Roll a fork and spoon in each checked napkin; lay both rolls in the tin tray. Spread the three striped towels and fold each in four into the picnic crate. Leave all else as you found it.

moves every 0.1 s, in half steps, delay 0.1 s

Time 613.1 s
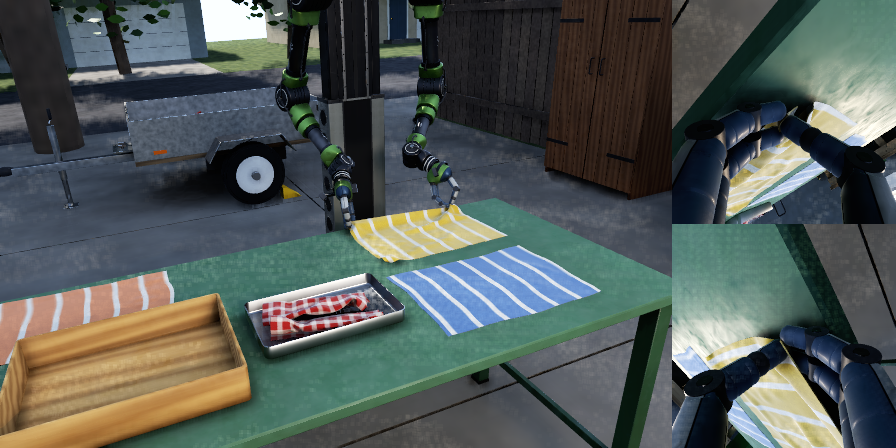C522 R500651636511581442513556582000t500495642i512506644m488508645e454560732 L590651671524578443582453469000t500506642i512493645m488493645e590563772

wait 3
Rt500506498
R499498503i500496499m500494498 L501498502t500494498
Rt500502500i500498500m500496499 L503496503t500497499i500504499m500503499
R499496503t500495502i500504501m500502500 L504496505t500505502i500496501m500496501
R499496503t500490503i500507502m500505501 L504496505t500510503i500492502m500492502
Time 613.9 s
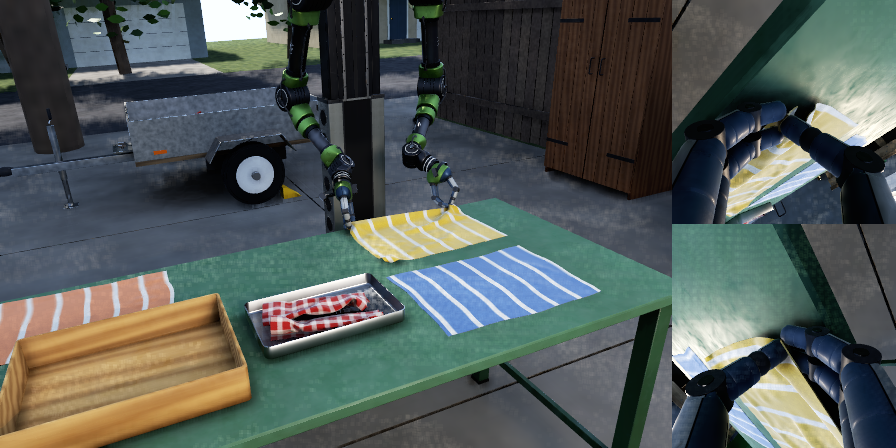C522 R500651636511581442513556582000t500495642i512506645m488508645e454560732 L590651672524579443583453469000t500506642i512493645m488493645e590563772

R499496504t500490503i500508502m500506501 L505496507500502500500t500510503m500491502
R498496505t500492502i500507501m500506501 L506496506t500510502i500492501m500491501
R498496505t500495500m500505500 L507496508t500505500i500495500m500495500
R496496508t500497500m500503500 L508496510t500505500i500495500m500495500
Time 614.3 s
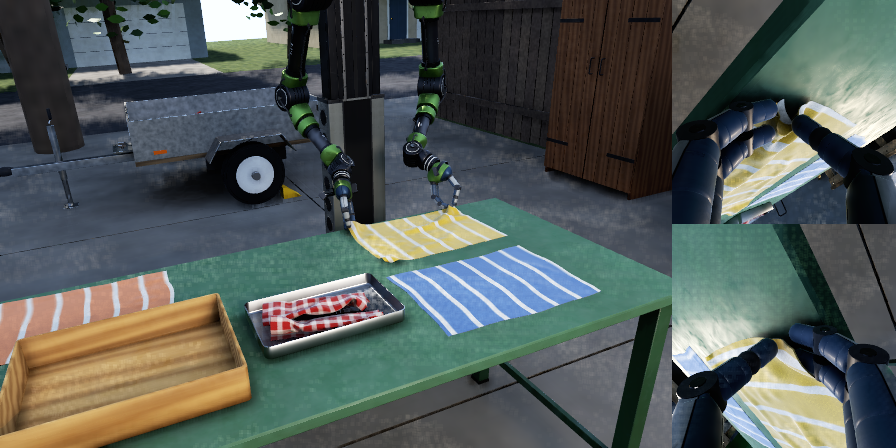C522 R500651636511581442513556582011t500485646i512514647m488513646e453560733 L591650672523579443582453469014t500516645i512485647m488485647e590563773

R495496510i500502500 L509496514i500496500
R490498519i500501500 L509496520m500497500
R484498527t500499500i500501500m500501500 L507496527t500502500i500498500m500498500
R481496530i500501500 L506494534m500498500
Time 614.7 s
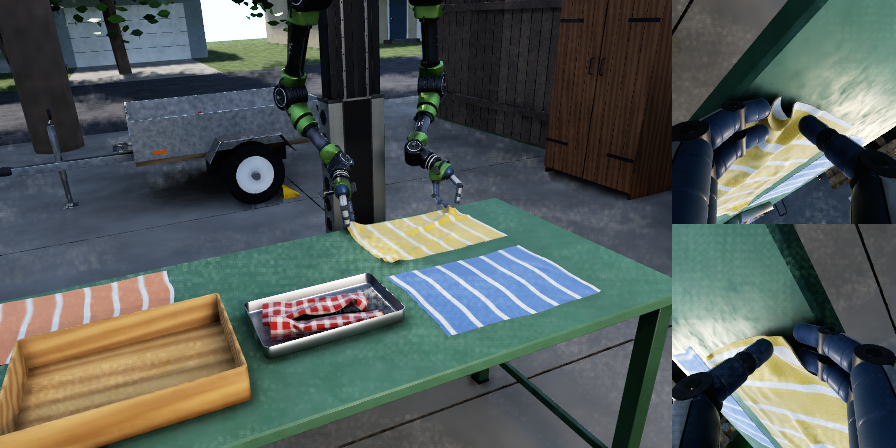C522 R499650638511581442513556582017t500483645i512516647m488516646e452559734 L592650674523579443582453468024t500521645i512480647m488480647e591562776

R481490530503502501500t500497500i500502500m500503500 L504490537503498501500t500502500i500498500m500498500
R481478526508506499500t500498500i500502500 L502480535508498506500
R484466521513510500500t500497500i500503500m500504500 L501470532513496508500t500502500i500498500m500498500
R488458515516514498500 L502462523517494511500
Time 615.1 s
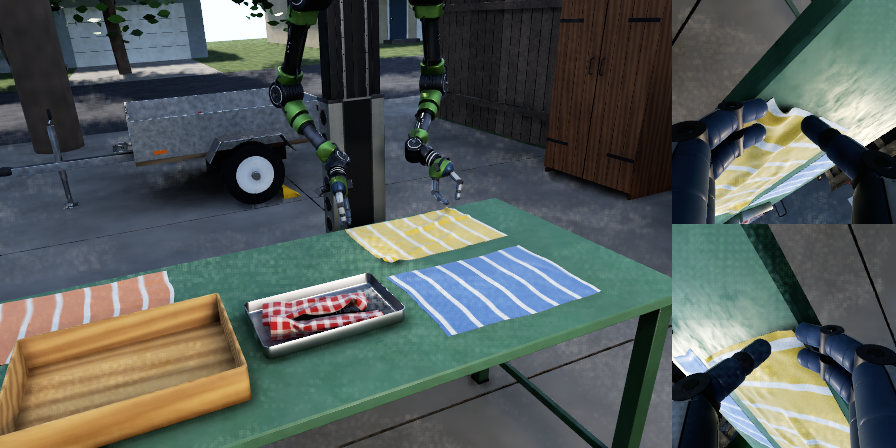C522 R496649643511582443513555582021t500480646i512518647m488518646e447557736 L593648680523580444583454468028t500523645i512478647m488478647e594560780

R494454506516516498500t500497500i500504500m500503500 L501460515517492511500t500502500i500498500m500498500
R500454500518518496500 L502458506517492513500
R502454495519518493500t500497500i500504500m500503500 L503458501515490514500
R507454491520520491500 L504454494515488514500t500501500i500499500m500499500
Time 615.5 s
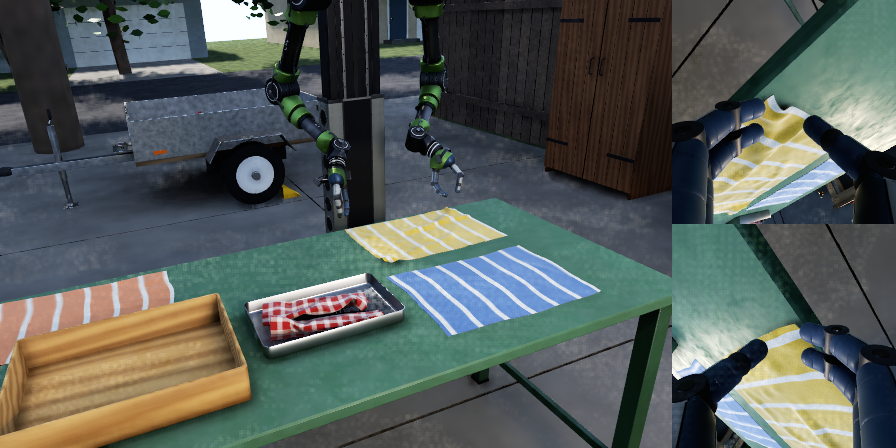C522 R494642645507587450521547586027t500477646i512522647m488522646e444554739 L593642684519586453587462467032t500525646i512476647m488476647e594558785

R511456488519520489500t500497500i500502500m500503500 L506454492515486514500
R512460485517520488500 L505458490513486512500
R512468487514516491500i500501500 L505466490512488511500
R509478490510512492500 L504478492
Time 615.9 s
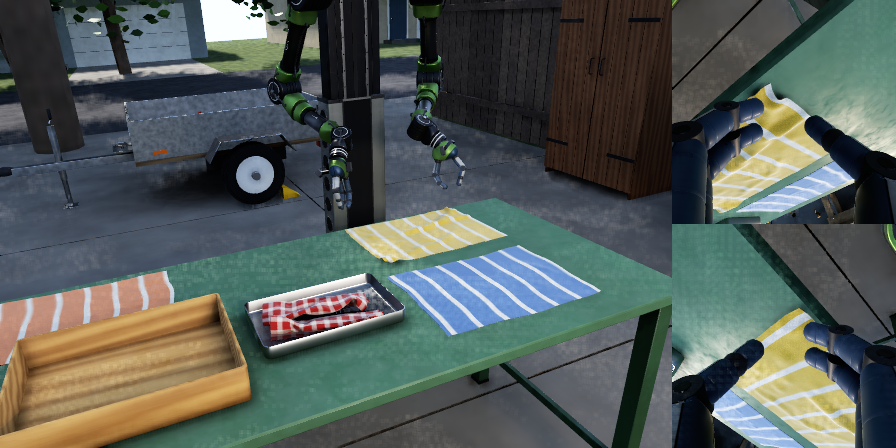C522 R496635643507591459534536587033t500474646i512524647m488525646e446554740 L594635683515591462592472471033t500526646i512475647m488475647e590558787

L502488495503496503500
R501496497502502499500
hold
hold
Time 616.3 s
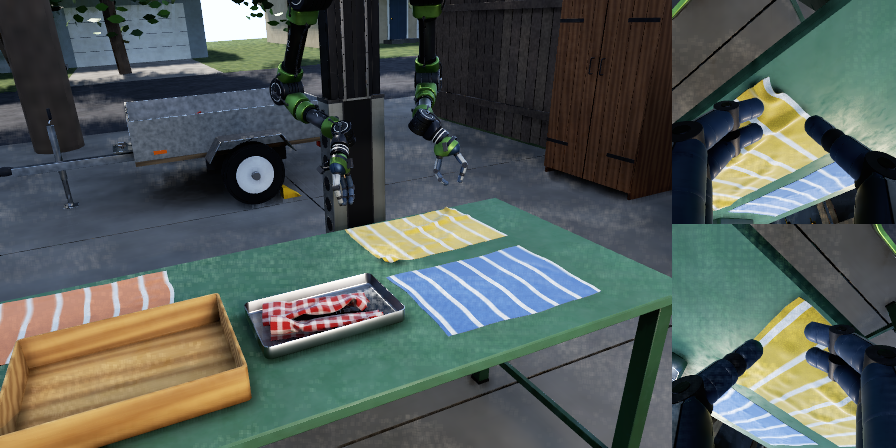C522 R497632642508593463539531587034t500474646i512525647m488525646e448555740 L594632682514593465593476473033t500526646i512475647m488475647e588558786

hold
hold
L500502500
R499500498
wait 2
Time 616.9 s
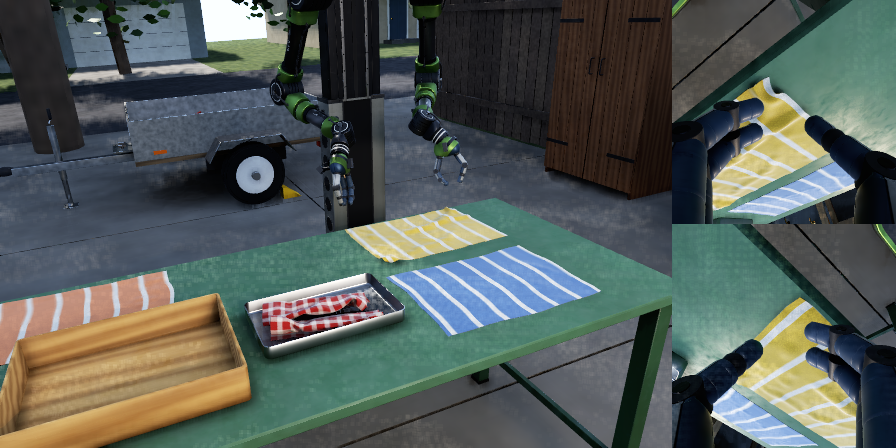C522 R497632642508592463539531587034t500474646i512525647m488525646e448555740 L594632682514593465593476474033t500526646i512475647m488475647e588558786

R500500500 L500500500
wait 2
B500500496
R500500500 B501502485
B503503469
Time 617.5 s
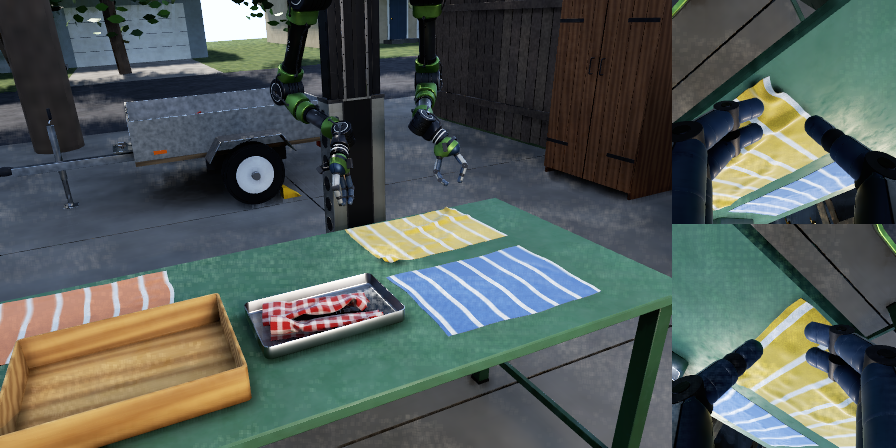C522 R496632642508592463539531586034t500474646i512525647m488525646e448555740 L594632681514593465593476473033t500526646i512475647m488475647e588558786

B504505454
B505506441
B506508432
B507508427
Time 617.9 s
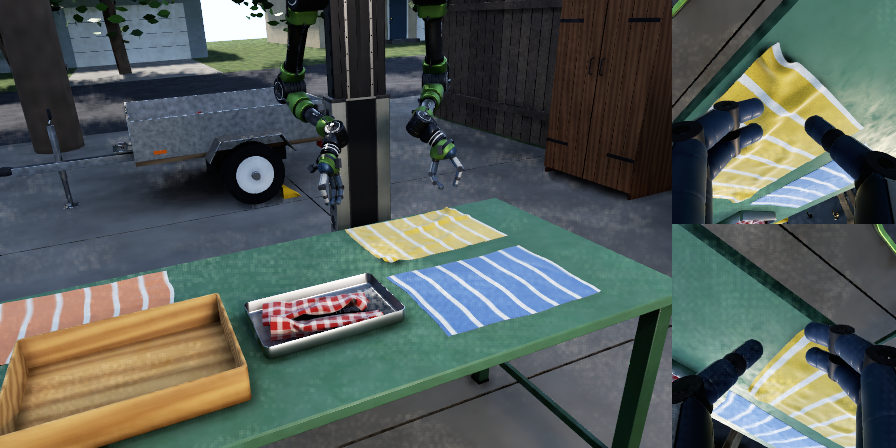C522 R485632646502592462551531580034t500474646i512525647m488525646e451555748 L587632671509593463588476460033t500526646i512475647m488475647e595558777

B507508427
B507507431
B506506439
B504505451
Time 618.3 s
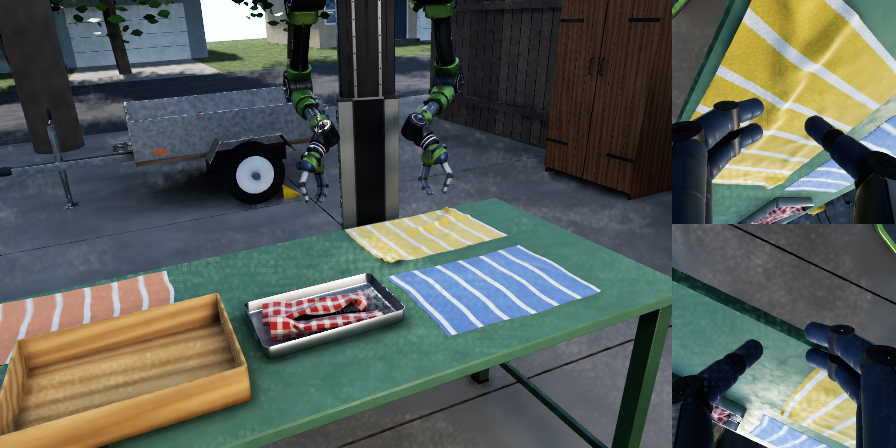C522 R469632653495592462566531568034t500474646i512525647m488525646e457555761 L574632657501593462578476443033t500526646i512475647m488475647e604558759

B502503466
B501502482
hold
hold
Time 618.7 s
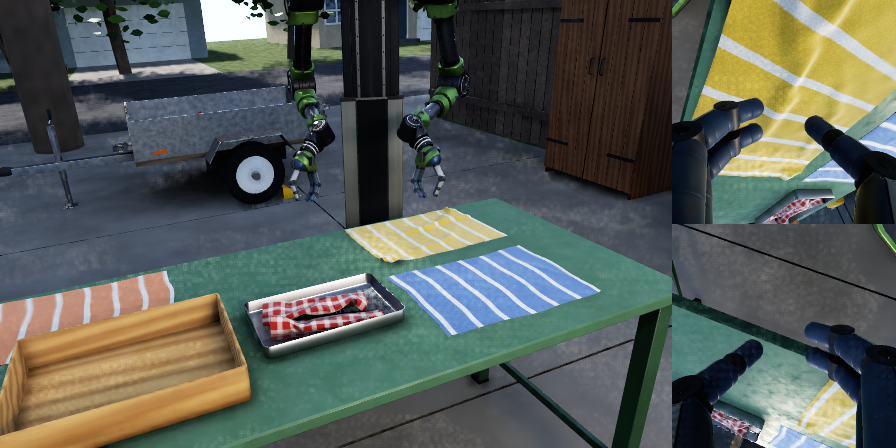C522 R463632658492592463572531562034t500474646i512525647m488525646e461555767 L568632652498593462573476436033t500526646i512475647m488475647e607558749

L500500500
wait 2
R505502496499502496500 L497502497499496504500
R513502493496506489500 L492504494500492511500
R527506486492512477500 L483508489497482520500
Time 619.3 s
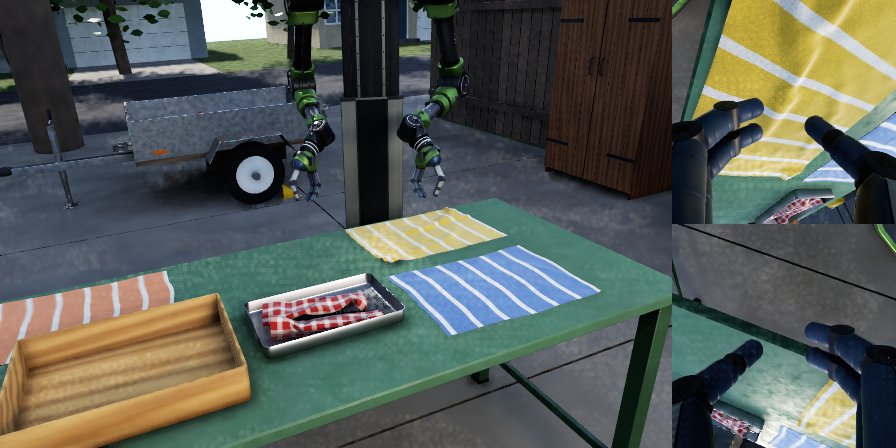C522 R463632657492592463572531562034t500474646i512525647m488525646e461555767 L568632652497593462574476437033t500526646i512475647m488475647e607558749

R541506477490520465500 L474510481496474531500
R558508467487530452500 L465512468494462544500
R571506456483536440500 L459512457494452555500
R578504451483542434500 L459512449492444560500
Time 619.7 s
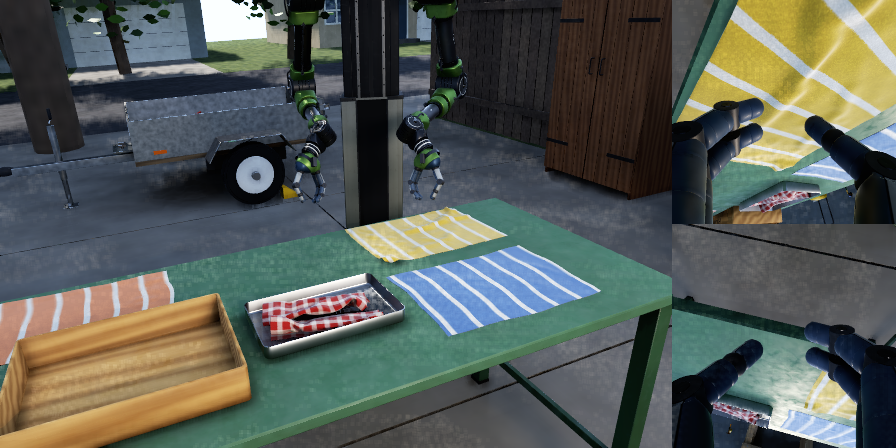C522 R469633654503591458582521553034t500474646i512525647m488525646e461557765 L564634650488591459584487447033t500526646i512475647m488475647e604560748

R578500449484546431500 L462508446492438562500
R575496448486548431500 L469504443492436560500
R572494451489548432500 L475500441493434560500
R566492453491550433500 L481500439493434558500
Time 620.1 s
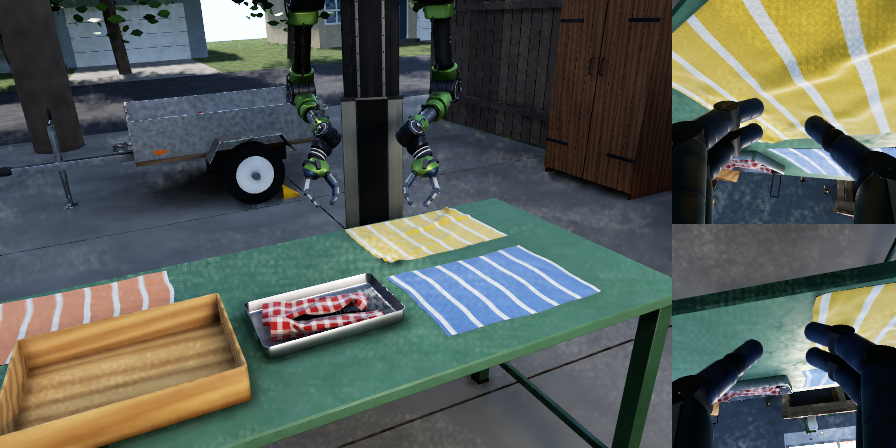C522 R483633645524581446595491529034t500474646i512525647m488525646e460559758 L557635641474582449596517478033t500526646i512475647m488475647e598562744

R562490453492550435500 L486498437492432556500i500499500m500499500
R556490455494552436500 L494498436494432555500
R554488455497554437500 L501496438495430553500
R550490461501554438500 L508498440497428552500
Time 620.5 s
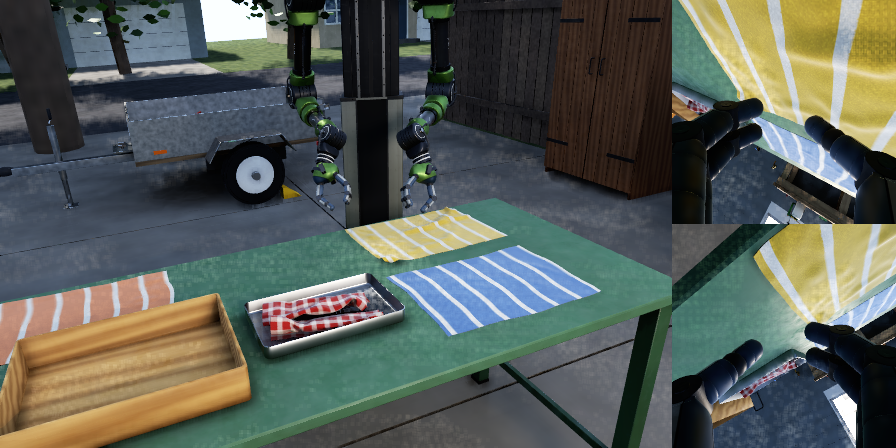C522 R493632637534566433590456503034t500474646i512525647m488525646e461562752 L554635630472570434587548513034t500526646i512475647m488475647e592564738

R548492462504554439500 L513496440496428550500
R543494466505556443500 L520498442498426549500
R542498468508556444500 L523500445498426549500
R539500473511556447500 L528502448500426549500
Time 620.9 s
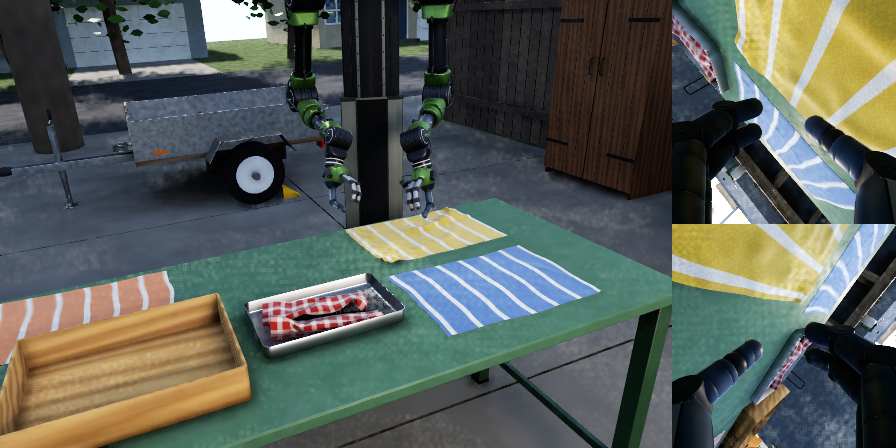C522 R501630630532555423566429477034t500474646i512525647m488525646e463564745 L556635619482562423557570543034t500526646i512474647m488474647e588566732

R539504478516556448500 L530504453502424548500
R538506482518558449500 L533504456503424545500
R536510487521558450500 L535506460505424545500
R538512493521558452500 L534508465507424544500
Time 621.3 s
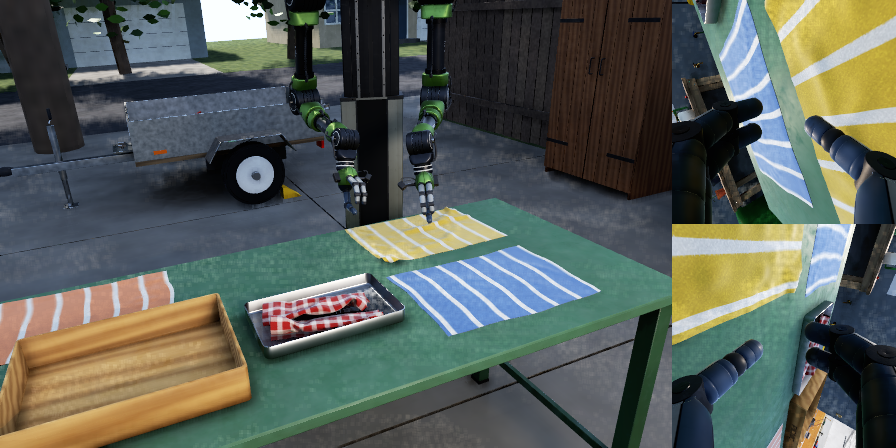C522 R508631625521552417531416455034t500474646i512525647m488525646e464565739 L562635611500559420513580559034t500526646i512474647m488474647e584567725

R538516499525556455500 L534512469509424543500
R542518504527556457500 L533512474512424545500
R544520510532556459500t500499500i500501500m500501500 L531514479513424544500t500501500
R546520518535556460500 L528512482515424543500
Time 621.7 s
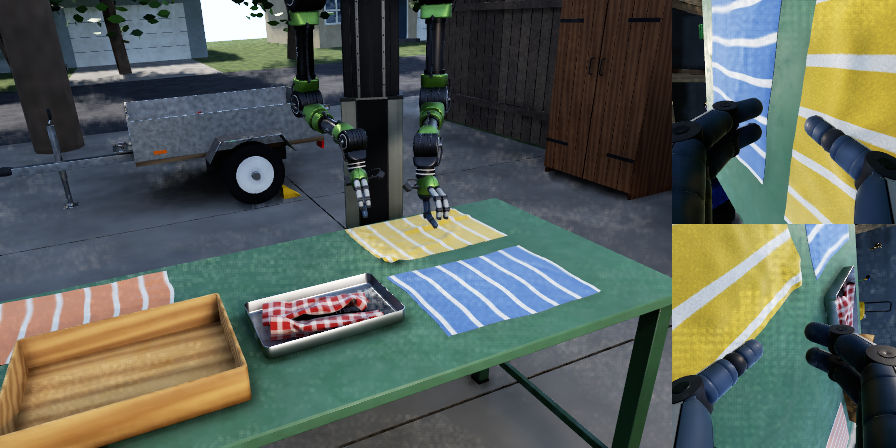C522 R514633624509559420491420440034t500474646i512525647m488525646e467566732 L568637605519566427467574558034t500526646i512474647m488474647e582567717

R548520523538556463500 L524512483515424543500
R550520529539554465500 L521512486517426543500
R554518534542552468500 L518510490519426542500
R559516541544552470500 L512508492521428541500
